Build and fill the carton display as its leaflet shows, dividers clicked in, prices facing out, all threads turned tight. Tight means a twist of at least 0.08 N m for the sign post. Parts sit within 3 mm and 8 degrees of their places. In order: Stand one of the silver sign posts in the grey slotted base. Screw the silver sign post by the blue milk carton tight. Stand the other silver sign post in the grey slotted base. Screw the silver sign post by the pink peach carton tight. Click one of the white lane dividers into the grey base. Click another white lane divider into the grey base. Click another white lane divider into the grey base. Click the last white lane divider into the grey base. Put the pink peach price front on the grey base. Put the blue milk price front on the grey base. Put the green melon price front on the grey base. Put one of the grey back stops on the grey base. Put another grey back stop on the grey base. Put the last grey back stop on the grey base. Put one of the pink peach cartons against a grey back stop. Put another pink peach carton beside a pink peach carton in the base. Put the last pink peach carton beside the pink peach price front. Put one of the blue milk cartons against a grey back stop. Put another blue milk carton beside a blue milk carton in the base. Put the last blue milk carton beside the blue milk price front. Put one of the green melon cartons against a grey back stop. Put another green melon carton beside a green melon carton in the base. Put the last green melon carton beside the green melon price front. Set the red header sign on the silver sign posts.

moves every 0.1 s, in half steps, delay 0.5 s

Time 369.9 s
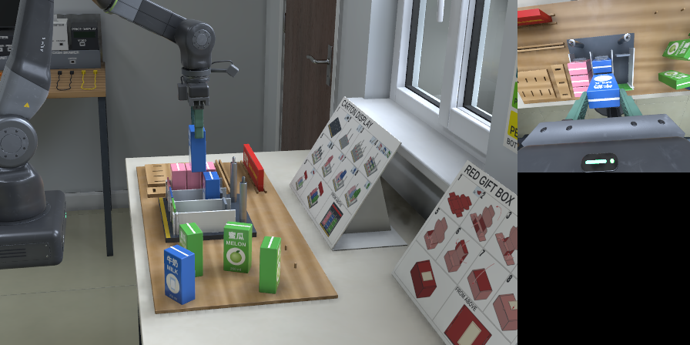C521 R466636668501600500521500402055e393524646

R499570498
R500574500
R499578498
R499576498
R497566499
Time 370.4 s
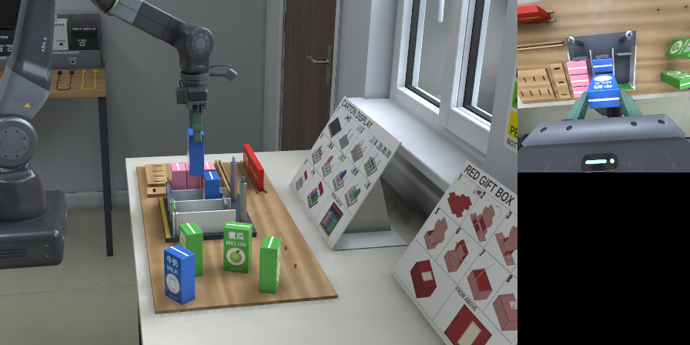C521 R466638668500600500520500402055e394524646

R497550499
R497526499
hold
hold
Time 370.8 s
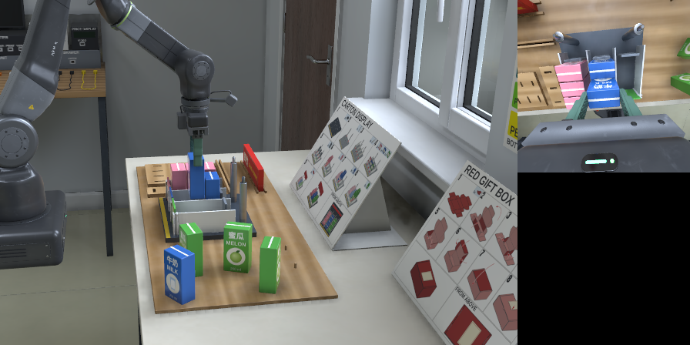C521 R466657668500600500520500402055e407530653

R499500498500500500510
R499500498500500500508
hold
hold
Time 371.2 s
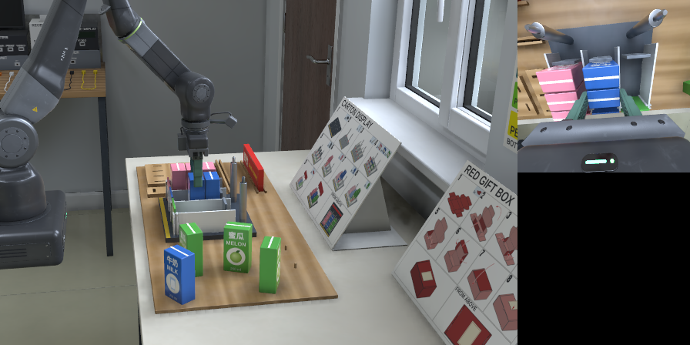C521 R466666668500600500520500402055e412533656

hold
hold
R497494499
R497470499
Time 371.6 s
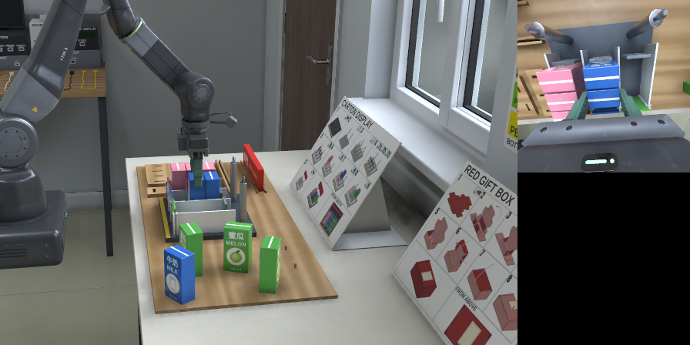C521 R466666668500600500520500402062e412533656

R497448495
R498446476500494500500
R498458448500488500500
R500472410500482500500
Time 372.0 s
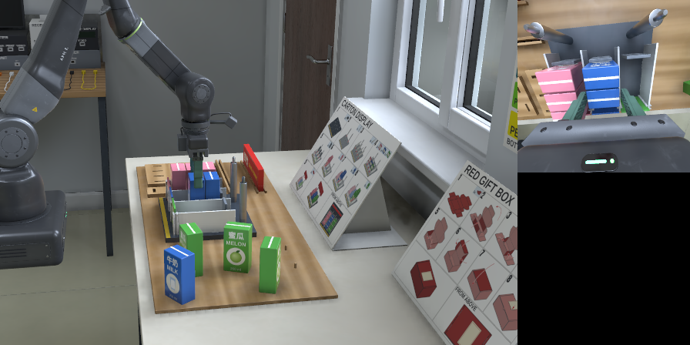C521 R466666668500600500520500402063e411533656

R500484381500478500500
R498492366500476500500
R497496364498476501500
R499498363498476501500
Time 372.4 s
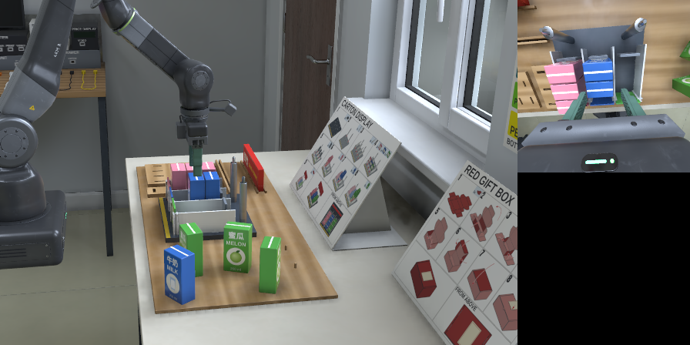C521 R466656662500600500525500403063e405528650

R499500363497474499500
R499500363499474498500
R499500363497474499500
R500502360497476499500
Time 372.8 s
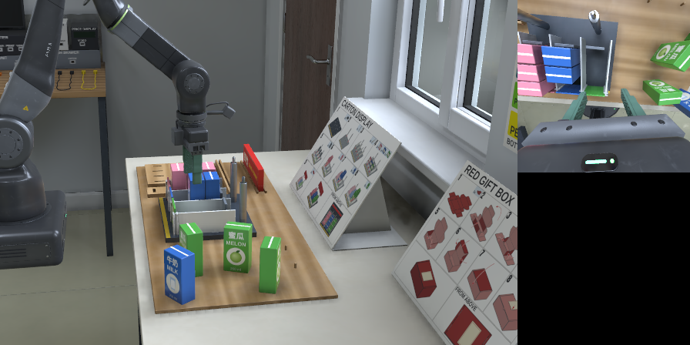C521 R466654635500600501541501409063e404526638

R499504363497476499500
R499512368498478501500
R500524378498482501500
R500534410497490499500
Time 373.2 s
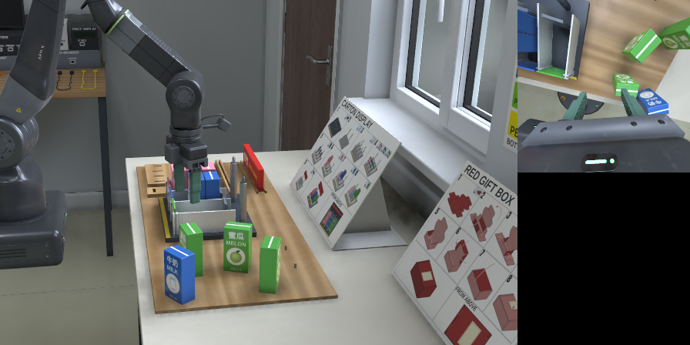C521 R466654606500600501557501418063e406527626

R498536448497496499500
R498522480
R500508496
hold
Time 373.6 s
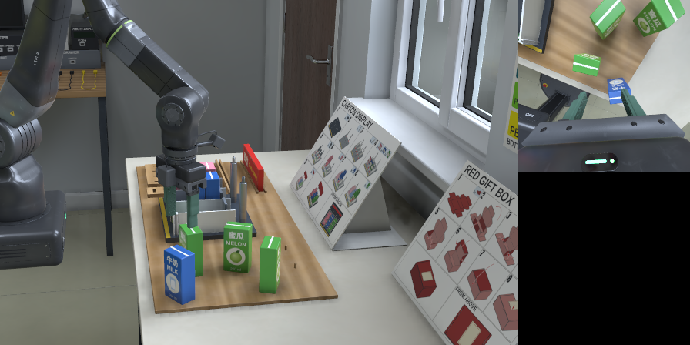C521 R466657578500600501569501428063e412531613

hold
R498498501
hold
R497498504
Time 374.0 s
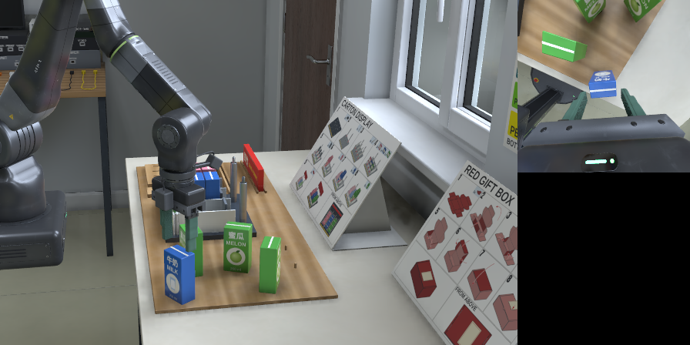C521 R466662571500600500571500429063e416534608

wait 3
R499514503
R497532504500498500500
R497538504
R499532503
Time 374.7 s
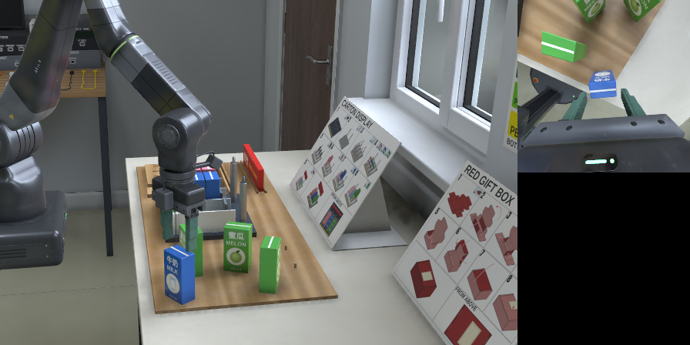C521 R466662571500600500571500429063e416534608

R497520504
R497506502
hold
hold
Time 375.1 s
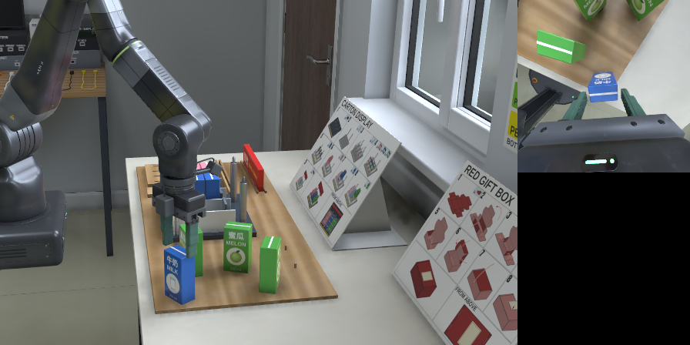C521 R466667572500600500571500430063e420536607

R498498501500500500482
hold
hold
hold
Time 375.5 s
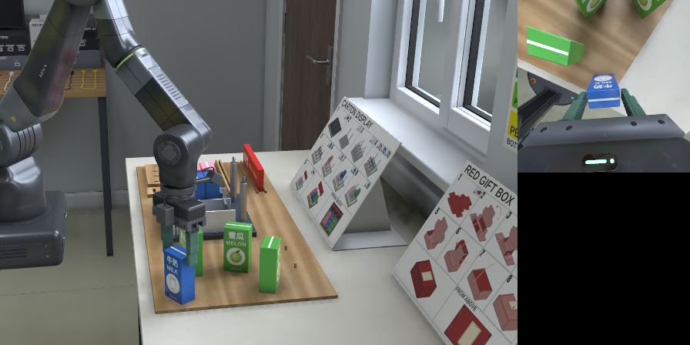C521 R466670572500600500571500430063e422538607

hold
hold
R498482501
R498462501
R498432505499504498500
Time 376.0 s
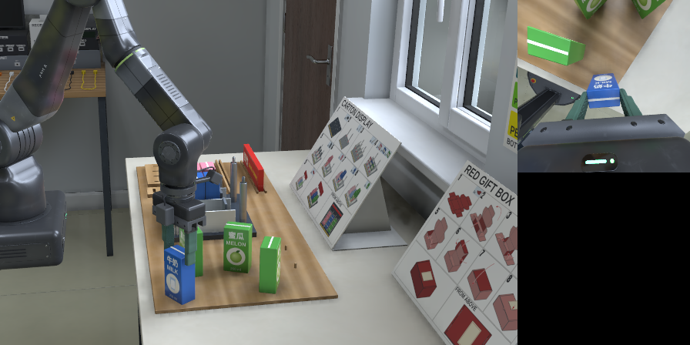C521 R466670572500600500571500430055e422538607

R497410511499510498500
R494396531500516500500
R493396552500520500500
R492414580500522500500
R489436603500522500500
R487462620500522500500
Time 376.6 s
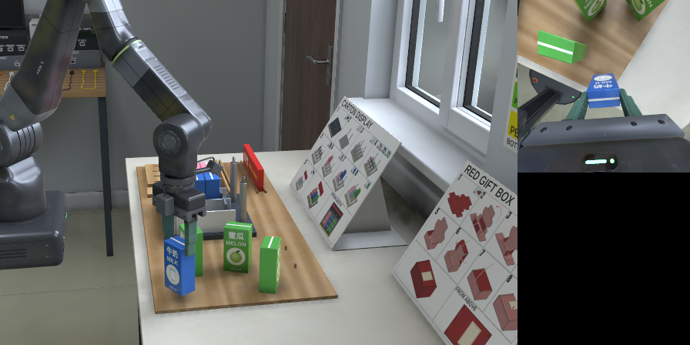C521 R466660572500600500570500428055e413532610

R485480628502522499500
R487492631503522501500
R487496631503522501500
R487500631502522499500
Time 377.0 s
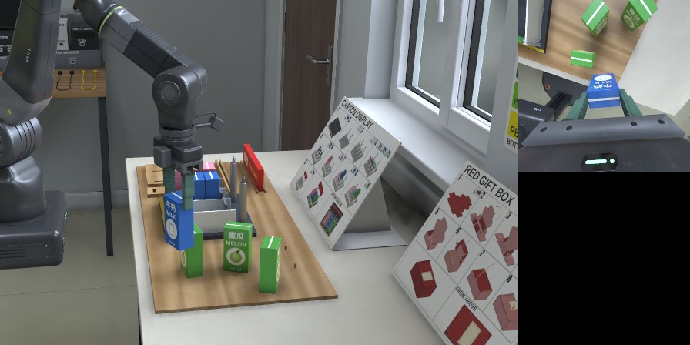C521 R464640585500600500558500419055e398524621

R487500631502522499500
R487500631501522502500
R487500631501520502500
R486500630502518499500
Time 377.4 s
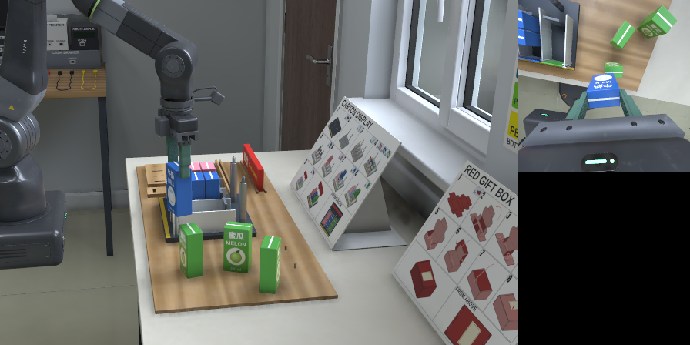C521 R462636609500600500546499411055e391522628

R486498622502514499500
R489498598503508501500
R493500568
R497500536
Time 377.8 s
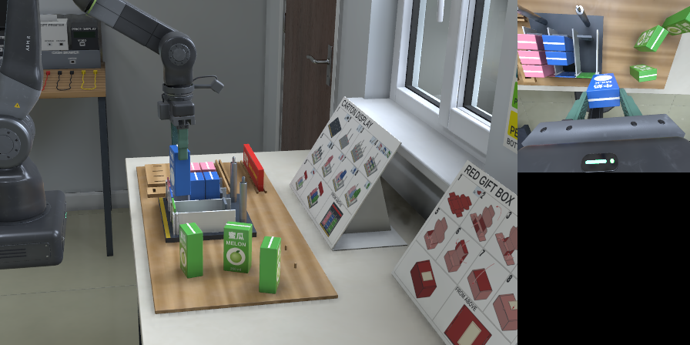C521 R459636640500600499529499404055e386521637

hold
hold
hold
hold
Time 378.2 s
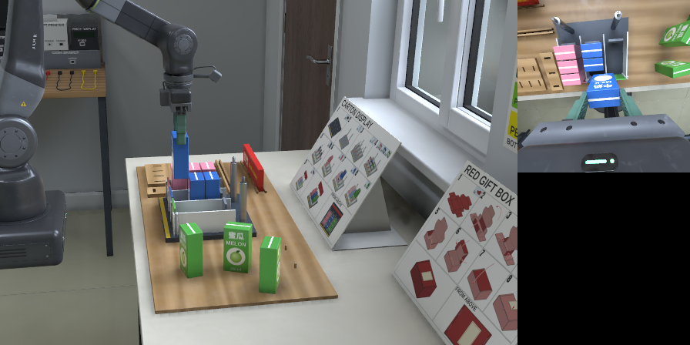C521 R457636662500600499521499402055e386521641

hold
R499500498
hold
hold
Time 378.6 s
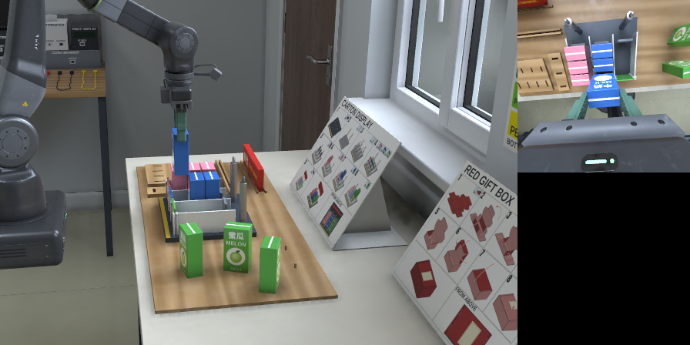C521 R456637666500600500520500402055e387521643

R499498498
hold
R499502498
R499524498
R498548497
R499566498
R497574499
R497578499
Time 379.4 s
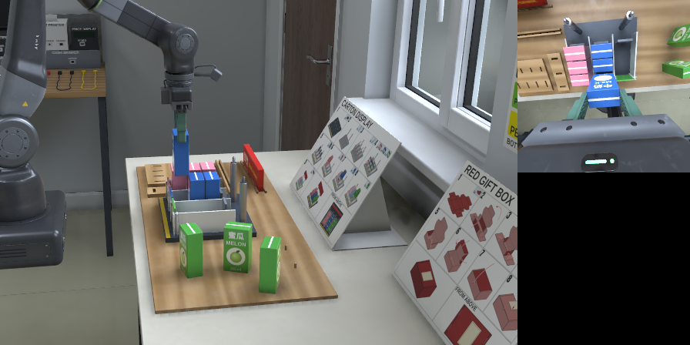C521 R457637666500600500521500402055e387522643

R499576498
R500566500
R497550499
R497526499
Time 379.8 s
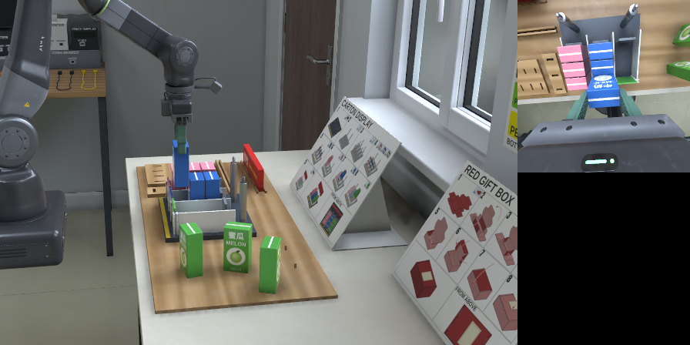C521 R457646666500600500520500402055e393523646

hold
R499500498
hold
R499498498
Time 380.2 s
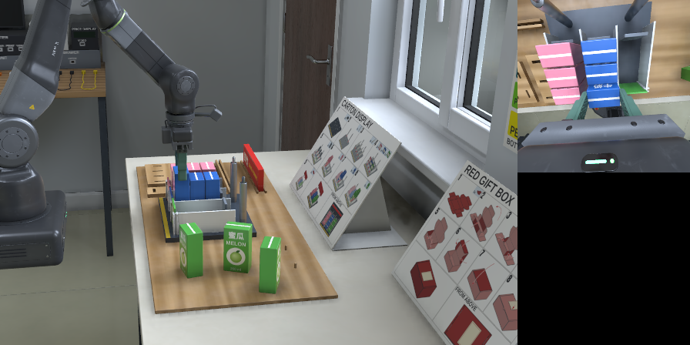C521 R457664666500600500520500402055e406530654

hold
hold
hold
R500500500500500500510
R500500500500500500508
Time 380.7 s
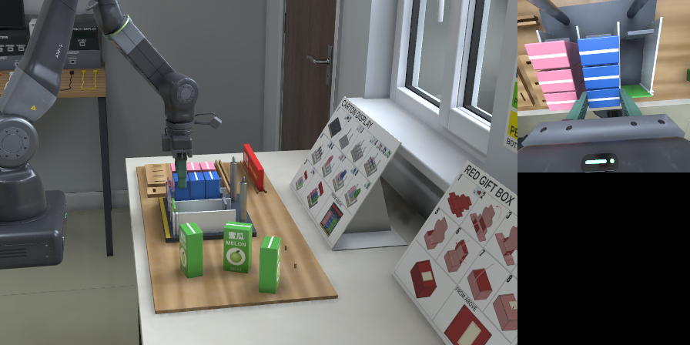C521 R456666666500600500521500402055e406530655

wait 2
R499498498
R497476499
R498452497
R502446478499498498500
R507456455500496500500
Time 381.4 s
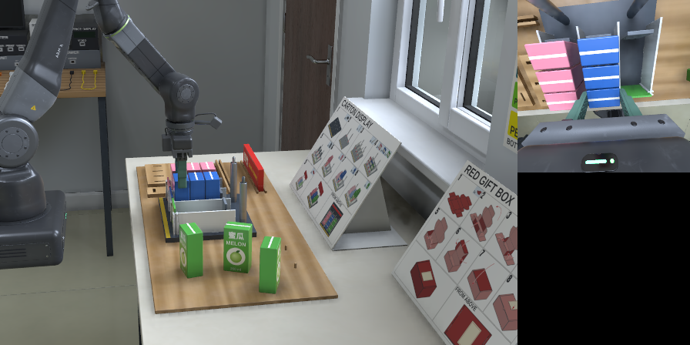C521 R456666666500600500520500402064e407530655

R514470419500492500500
R520482385500488500500
R522492368500488500500
R522496364498488501500
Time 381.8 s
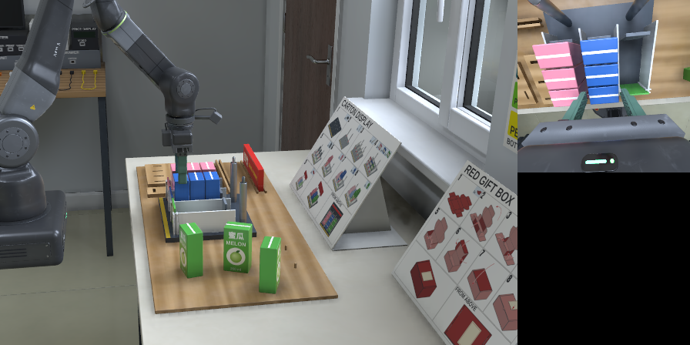C521 R457660665500600500521500402063e401527651

R524500363497488499500
R524504363497488499500
R524512367497488499500
R521520374498488501500
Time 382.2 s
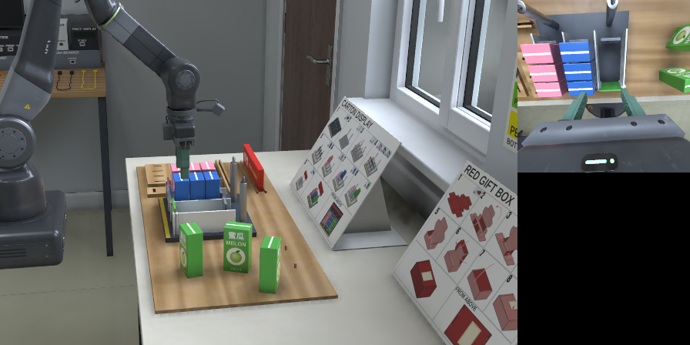C521 R460654646500600501527501404063e401525640

R515530404498492501500
R511536441
R504528475
hold
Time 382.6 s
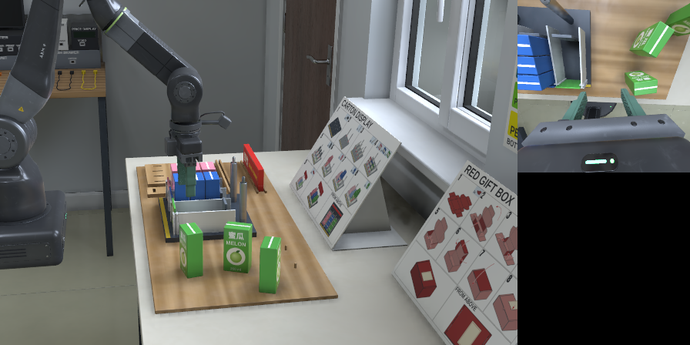C521 R466655617500600501536501407063e407527629

R497500499499500498500
hold
R498500501
R499514503
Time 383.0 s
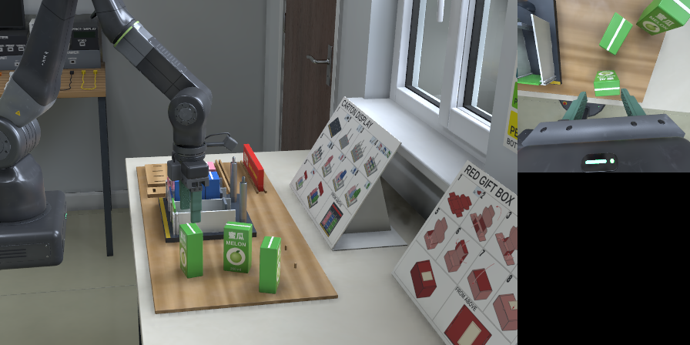C521 R469661599499600501540501408063e415531622

R499530503500502500500
R499536503
R498534501
R497522502
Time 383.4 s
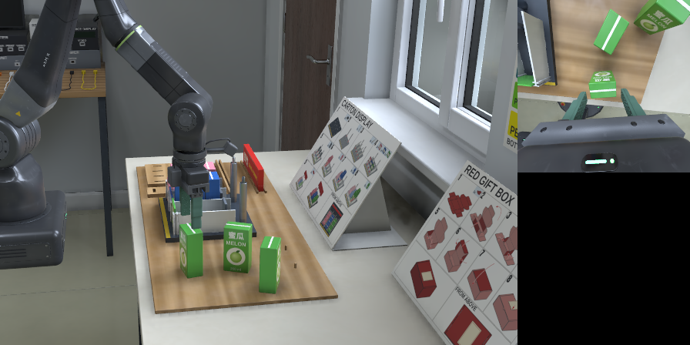C521 R469662599500600500540500408063e415531622

hold
hold
hold
hold
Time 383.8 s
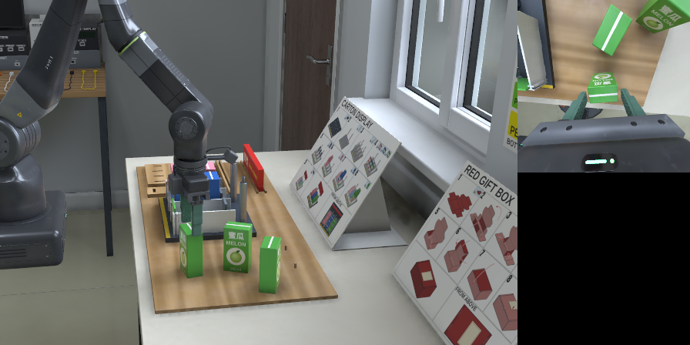C521 R469668599500600500539500408063e421535622

hold
hold
hold
hold
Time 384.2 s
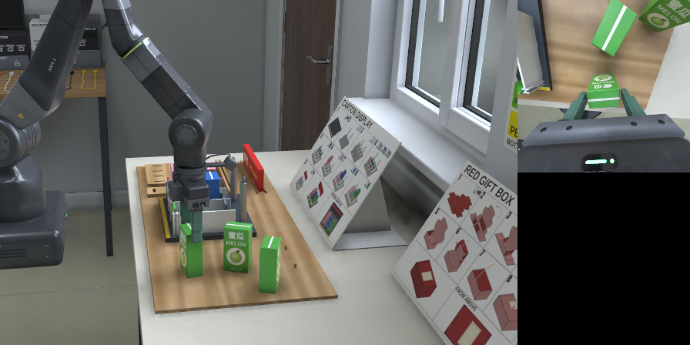C521 R469670599500600500539500408063e421535622

R498498501500500500482
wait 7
R497482502
R497464502
R498442505499502498500
R501424513500506500500
R504420537500508500500
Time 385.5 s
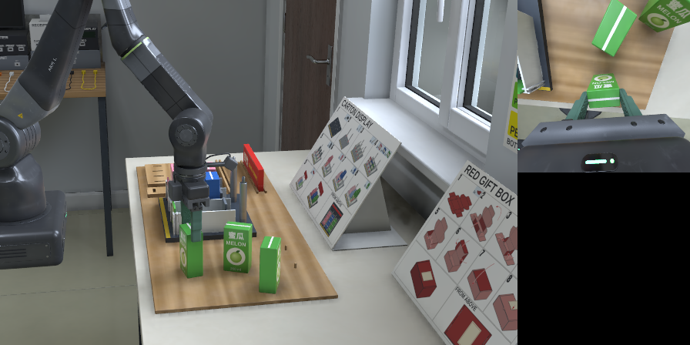C521 R469670599500600500539500408055e421535622

R512428562500508500500
R516448590500510500500
R518466609500512500500
R522482621500512500500
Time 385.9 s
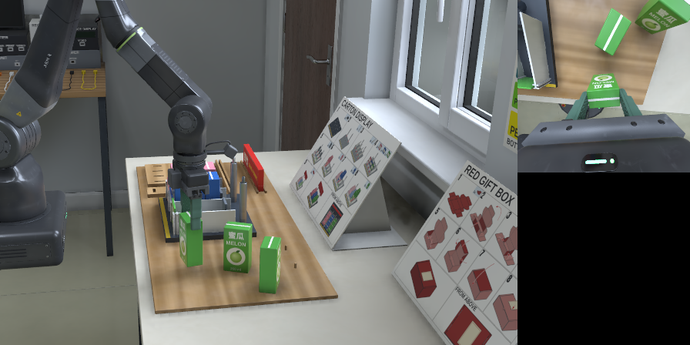C521 R469661600500600500538500408055e416532623

R523492622502512499500
R522498621502512499500
R518498614502512499500
R514498591
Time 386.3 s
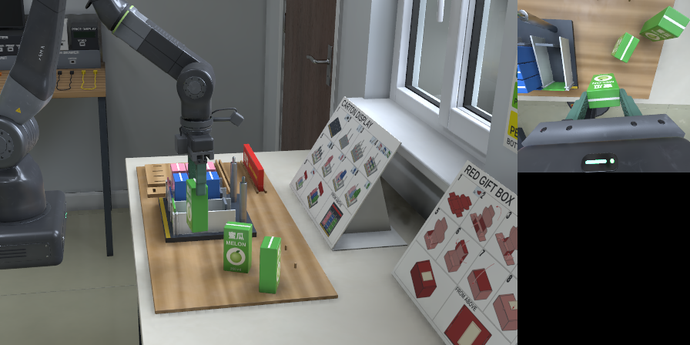C521 R472647618500600499530500405055e405526631

R510498563
R506500531
hold
R497498499
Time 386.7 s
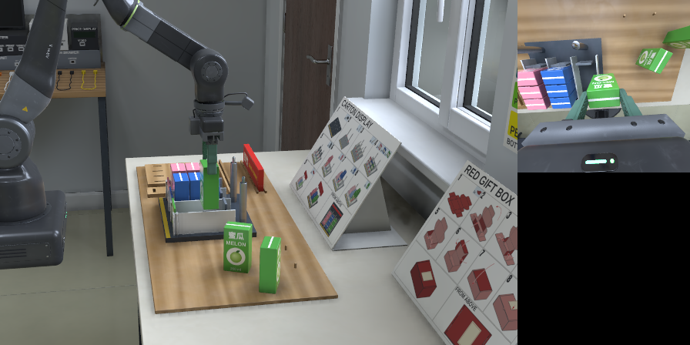C521 R477646644500600499521499402055e406528641

hold
R497502499
R499522498
R496544497
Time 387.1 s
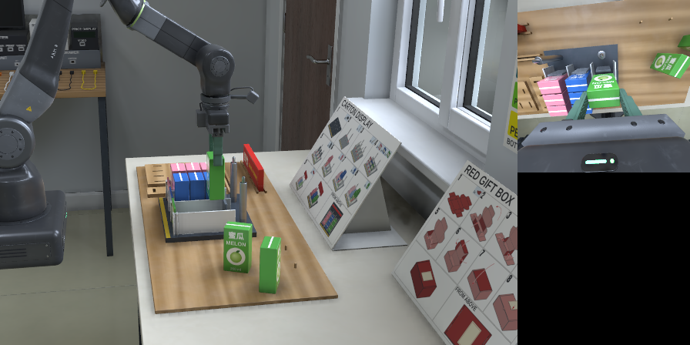C521 R479646653500600500521500402055e408529645

R496562497
R497570499
R499562498
R499546498
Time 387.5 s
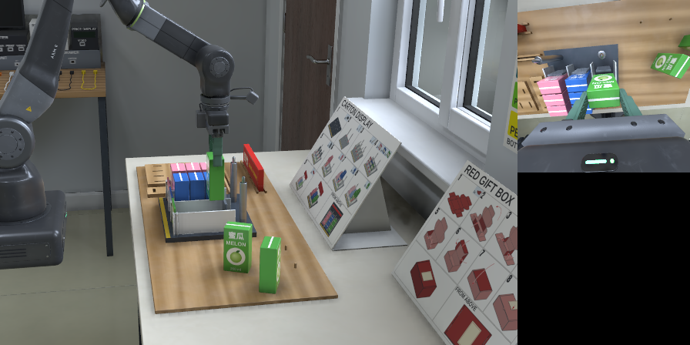C521 R479649652500600500521500402055e409529645

R497524499
hold
hold
R497500499500500500510
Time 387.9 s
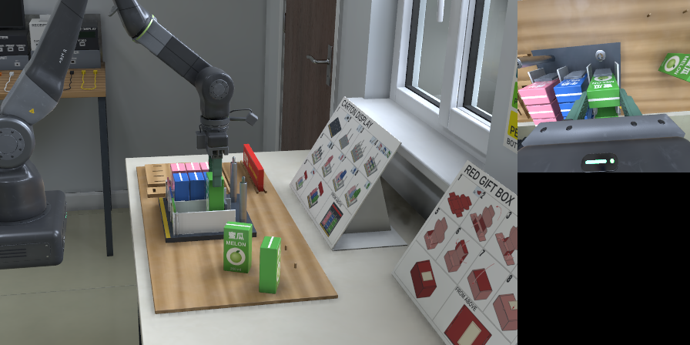C521 R479663652500600500521500402055e417534648

R497500499500500500508
hold
hold
hold
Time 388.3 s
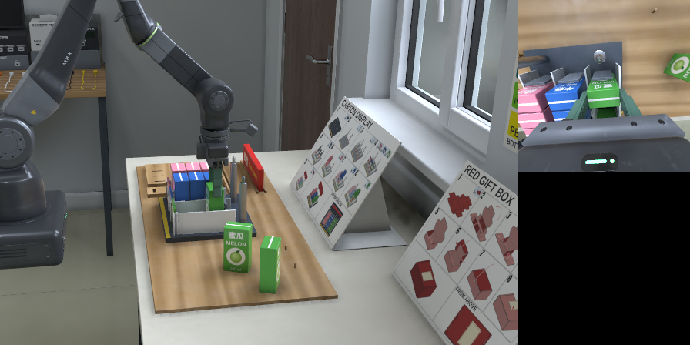C521 R479666652500600500521500402055e420536649

hold
R500494500
R500470500
R499448498500498500500
R501446486500488500500
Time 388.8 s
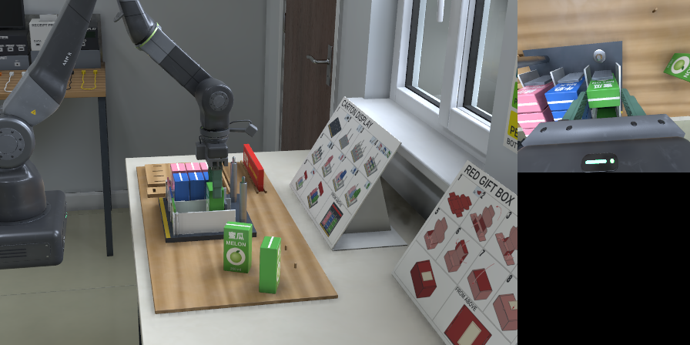C521 R478666652500600500521500402063e420536649

R507460468500472500500
R519474439500454500500
R526482416500440500500
R529490404500432500500
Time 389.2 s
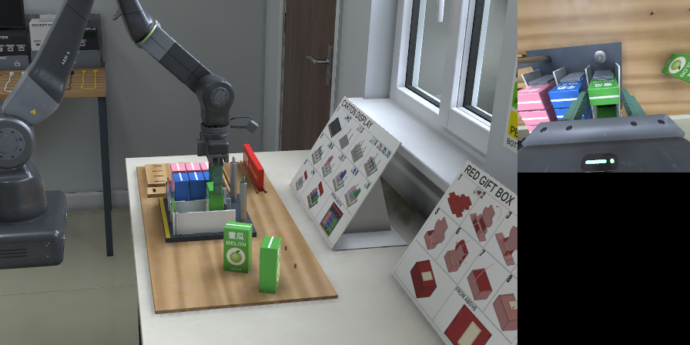C521 R479661652500600500521500402063e416533648

R529496401500430500500
R531500400497430499500
R529504401497430499500
R527512405499430498500
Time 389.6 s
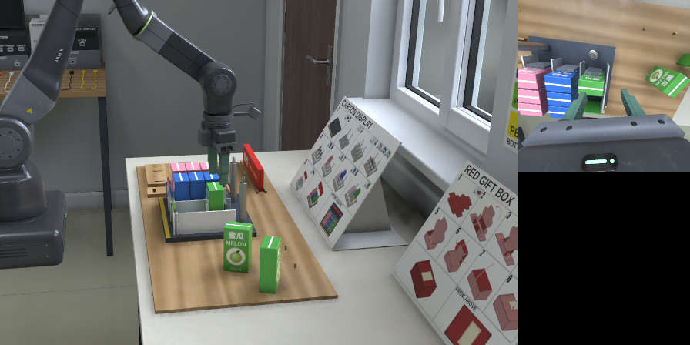C521 R482655643500600500545500411063e414532643

R526520412500436500500
R519530436499460498500
R511534462497484499500
R503522485
